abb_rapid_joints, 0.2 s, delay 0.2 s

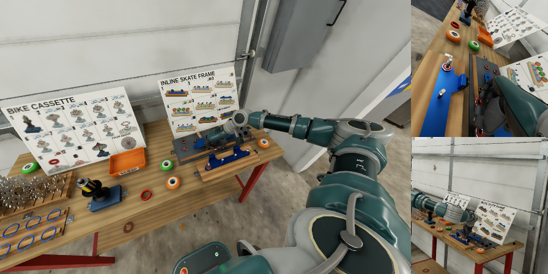R joints 67 70 -85 100 105 -46 -45, 495 -239 15, 0 0 -100, 45 89 0, 8, tips 17 30 106, 18 62 108, 6 44 68, -9 40 61, -21 39 55. Torso joints 697. Base. Head -23 48. Camera 126 -35 566, 62 -26 -74, -39 -92 0
MoveAbsJ [67.5,70.1,-85.2,100.4,105.2,-45.8,-45.1], vmax, fine, tool0;
g_MoveTo 7.7;
Set_thumb [17.4,30.3,106.3];
Set_index [18.3,62.4,108.0];
Set_middle [6.3,43.5,68.0];
Set_ring [-9.4,40.3,60.5];
Set_little [-21.1,39.5,54.9];
Set_torso [696.7];
Set_base [0.0,0.0,0.0];
Set_head [-22.7,47.8];

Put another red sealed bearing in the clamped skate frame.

MoveAbsJ [69.6,78.7,-82.1,107.8,107.7,-50.5,-44.8], vmax, fine, tool0;
g_MoveTo 4.2;
Set_thumb [17.2,31.6,105.1];
Set_index [18.5,58.4,106.3];
Set_middle [6.3,43.5,64.5];
Set_ring [-10.0,40.8,58.3];
Set_little [-21.1,40.5,52.6];
Set_base [0.0,0.1,0.0];
Set_head [-22.5,47.8];
